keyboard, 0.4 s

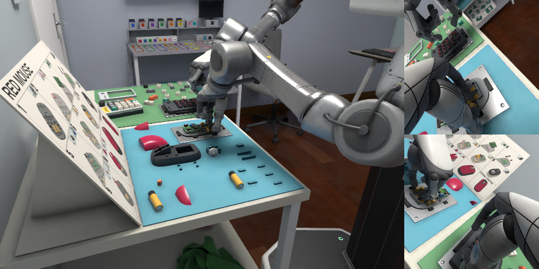R 3 296 924, -14 98 -12, -76 -18 -63, 21, tips 15 25 122, 17 77 124, 7 47 81, -11 43 72. L 29 348 752, -5 99 -12, 35 -9 -93, 5, tips 17 -36 122, 19 -67 123, 7 -47 74, -10 -44 66. Base. Camera 363, 0 44 90, 100 0 0

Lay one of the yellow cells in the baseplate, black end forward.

R> x1 L> r12 x1 index 0 1 0 middle 0 0 5 ring 0 1 4
